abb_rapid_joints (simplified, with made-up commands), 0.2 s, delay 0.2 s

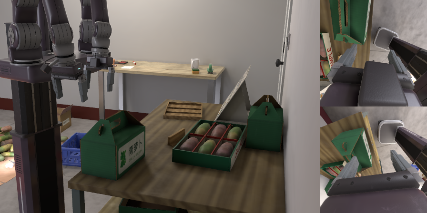R joints 17 10 30 114 17 32 -132, 349 -238 277, -3 17 -98, -99 -17 0, 94. L joints -41 4 46 97 15 26 -52, 319 -66 275, 3 -17 -98, -98 -18 0, 94. Torso joints 954. Base. Camera 1285 -1143 599, -51 82 -27, 84 53 2
T_ROB_R: MoveAbsJ [16.5,10.2,30.2,113.6,17.4,31.9,-131.5], v10, fine, tool0;
T_ROB_R: g_MoveTo 94.0;
T_ROB_L: MoveAbsJ [-40.7,3.9,46.5,96.8,14.6,25.7,-51.9], v10, fine, tool0;
T_ROB_L: g_MoveTo 93.9;
Set_torso [953.8];
Set_base [0.0,0.0,0.0];

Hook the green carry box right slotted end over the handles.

Stop;
